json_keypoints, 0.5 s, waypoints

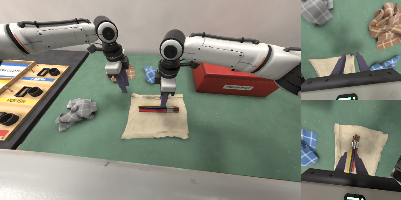R 433 -23 863, 0 0 -100, -100 -7 0, 30. L 491 169 871, 0 -5 -100, 100 4 0, 41. Base. Head 6 54. Camera 142 8 1267, 58 6 -81, 10 -99 0
{"right": {"points": [433.0, -23.4, 983.1, 458.2, -21.2, 863.1, 408.0, -24.7, 863.1]}, "left": {"points": [491.6, 174.8, 990.9, 521.9, 170.0, 871.0, 460.9, 167.6, 871.2]}, "base": [0.0, 0.0, 0.000], "head": [0.101, 0.949]}

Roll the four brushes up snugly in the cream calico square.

{"right": {"points": [519.7, -124.2, 973.4, 547.5, -118.0, 853.5, 491.3, -121.8, 853.5]}, "left": {"points": [498.0, 146.8, 965.2, 526.6, 143.8, 845.2, 468.7, 140.0, 845.5]}, "base": [0.0, -0.1, 0.000]}
